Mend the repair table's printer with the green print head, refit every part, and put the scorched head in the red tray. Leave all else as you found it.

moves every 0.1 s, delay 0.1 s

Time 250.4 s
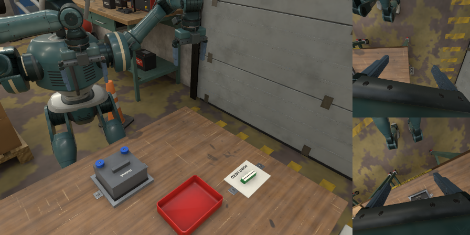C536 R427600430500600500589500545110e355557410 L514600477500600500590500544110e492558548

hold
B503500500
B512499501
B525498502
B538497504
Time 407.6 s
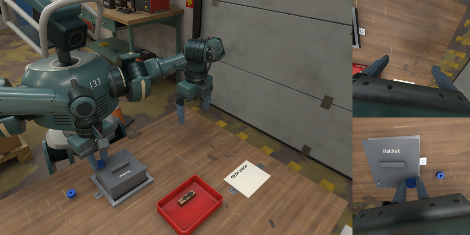C536 R446634371501600500437501422023e379559340 L515619412500600500573500569110e536589479

R500500500500508500500
R500500500500514500500
R500500500500512500500
hold
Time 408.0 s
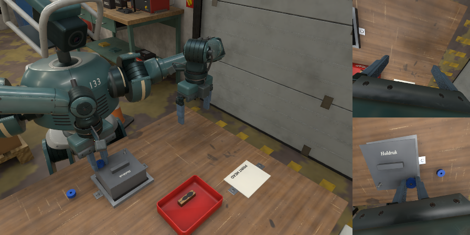C536 R446634371501600500429500430023e379558341 L515619412500600500573500569110e536589479

hold
R500500500500508500500
R500500500500515500500
R500500500500512500500
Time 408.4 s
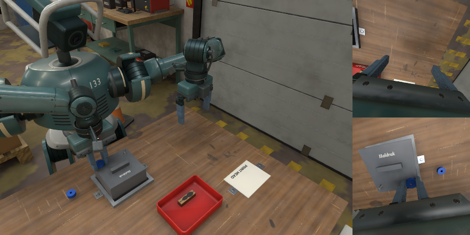C536 R446634371501600500423500437023e379557342 L515619412500600500573500569110e536589479

hold
hold
R500500499500501500517
hold
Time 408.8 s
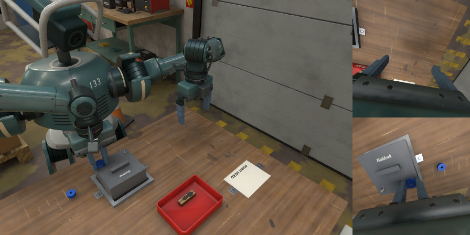C536 R446634371501600500418500442023e379557342 L515619412500600500573500569110e536589479

hold
hold
hold
hold
R495487497500490500500
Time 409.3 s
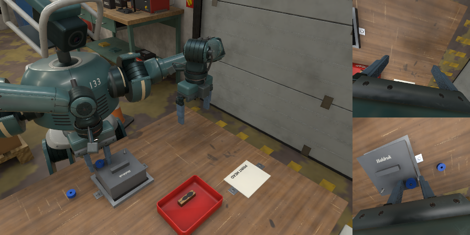C536 R446634370501600500418500443040e379557342 L515619412500600500573500569110e536589479

R491476494500478499500e482499497
R490480493500463499500
R490491493500450500500
R490498492500443501500
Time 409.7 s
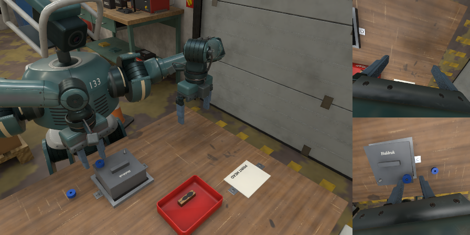C536 R443627369501600500438501421040e373557341 L515619412500600500573500569110e536589479

R488499491500442500500
R487500491500442500500e488519487
R487501491500442500500e488518489
R487501491500441500500e488519489
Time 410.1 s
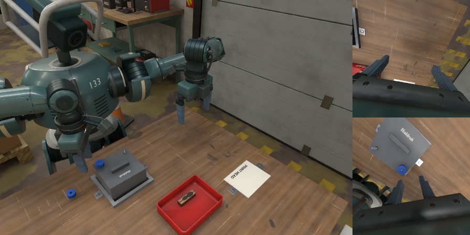C536 R437626365500600501527501404040e367568333 L515619412500600500573500569110e536589479

R487501491500441500500e489520490
R488501492499441500500e490518491
R490502493499441500500e492518492
R491503493500442500500e491518492
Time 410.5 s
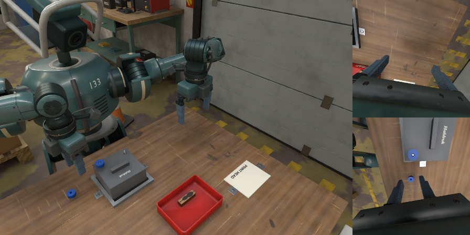C536 R433627361500600501585501448040e364574330 L515619412500600500573500569110e536589479

R491504493500442500500e493519493
R490506493500441500500e492518494
R491508494500441500500e492517495
R492512495500442500500
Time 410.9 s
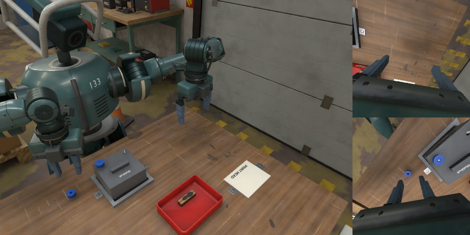C536 R428629358500600500592500539040e360584326 L515619412500600500573500569110e536589479

R494516496500442500500
R497520497500442500500
R499522499500444499500e500519497
R500522500500454499500
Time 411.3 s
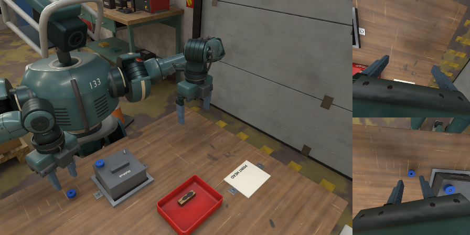C536 R426636357500600500532500595040e358593324 L515619412500600500573500569110e536589479

R500520501500466500500
R500513501500482500500
R500505500500494500500
hold
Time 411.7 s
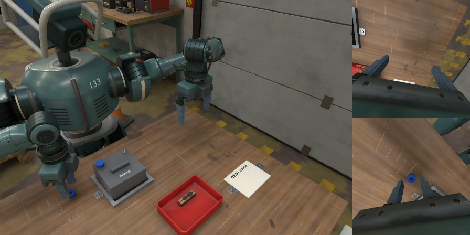C536 R426642357500600500492500600040e359597324 L515619412500600500573500569110e536589479

hold
R500506500
R500512500500501500496
R500514500
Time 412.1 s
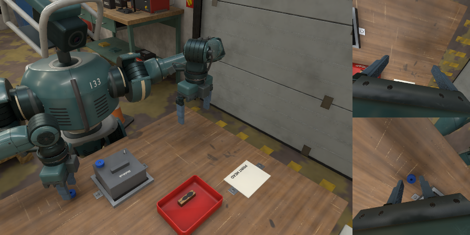C536 R426645357500600500492500600039e358599324 L515619412500600500573500569110e536589479

R500513500
R500508501
hold
hold
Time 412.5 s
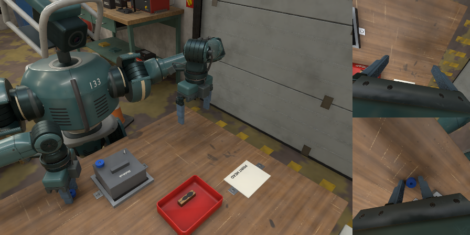C536 R426648357500600500492500600036e358601324 L515619412500600500573500569110e536589479

hold
hold
hold
R500500500500500500478
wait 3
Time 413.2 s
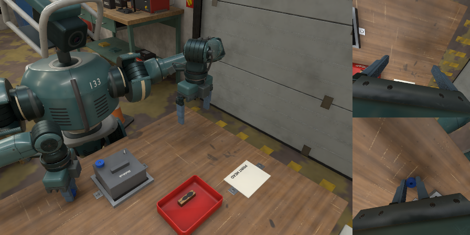C536 R426648357500600500492500600023e358601324 L515619412500600500573500569110e536589479

hold
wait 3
R500479499
R500458499
R501448501e504470504
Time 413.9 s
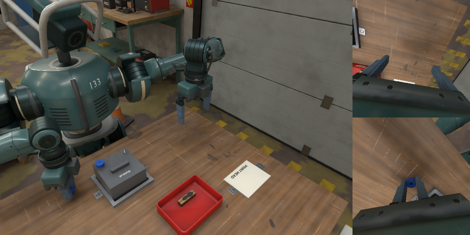C536 R426640357500600500492500600023e359596324 L515619412500600500573500569110e536589479

R503451503
R512456509500497500500
R522463517500494500500
R532477525500490500500
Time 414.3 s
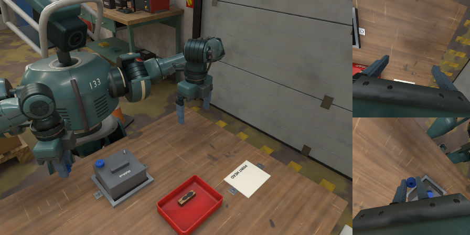C536 R431621360500600500488500599023e366585326 L515619412500600500573500569110e536589479

R537489529500488500500
R539496531500488500500e548489512
R540498531500488499500e547489516
R540499532500488499500
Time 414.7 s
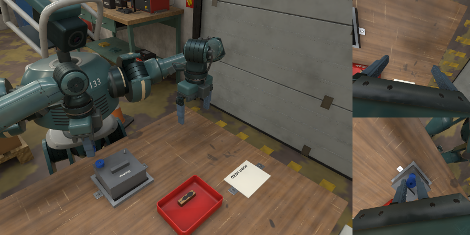C536 R445618372499600500473500596023e382582329 L515619412500600500573500569110e536589479

R538500531500488499500
R531505525500490499500
R521509517500493499500
R510508508
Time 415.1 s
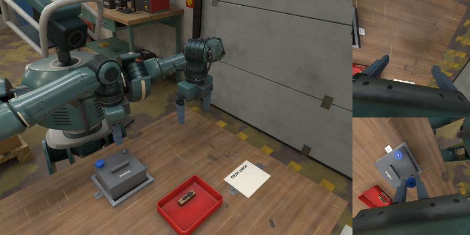C536 R459619383500600500458500591023e400580337 L515619412500600500573500569110e536589479

hold
hold
hold
hold
R500500500
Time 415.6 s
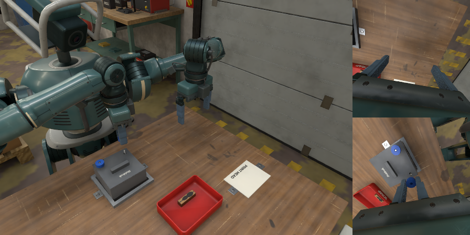C536 R461621385500600500457500590023e402581338 L515619412500600500573500569110e536589479

R500502500
R501505500
R501506500
R500506500
R500506500
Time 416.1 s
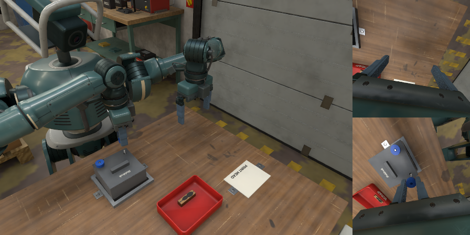C536 R461622385500600500457500590023e403582338 L515619412500600500573500569110e536589479

R500506499
R500506499
R500506500
R500506500
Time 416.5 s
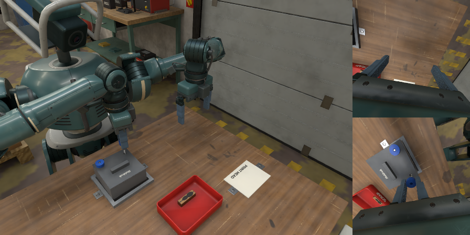C536 R461625384500600500457500590023e403583337 L515619412500600500573500569110e536589479

R500506500
R500505500
R500505500
R500506500
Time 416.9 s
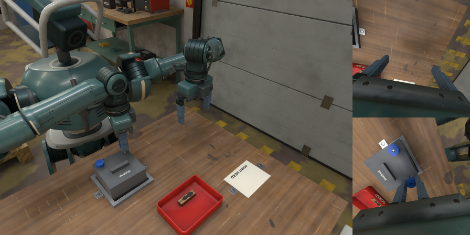C536 R461627384500600500457500590023e403585337 L515619412500600500573500569110e536589479

R500506500
R500506500
R500506500
R500506500
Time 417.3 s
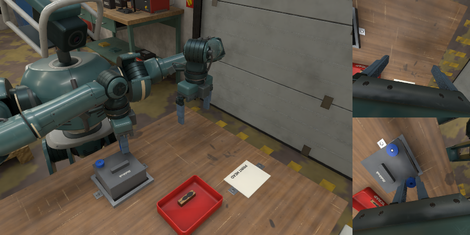C536 R461630384501600500457500590023e403586337 L515619412500600500573500569110e536589479

R500506500
R500505500
hold
R500501500
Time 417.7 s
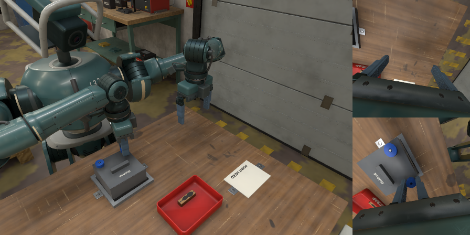C536 R461632385500600500457500590023e403587336 L515619412500600500573500569110e536589479

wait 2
R500501500500524500504e498493501
R500501500501549500500
R500501500501561500500
R500501500501561501500e496485503
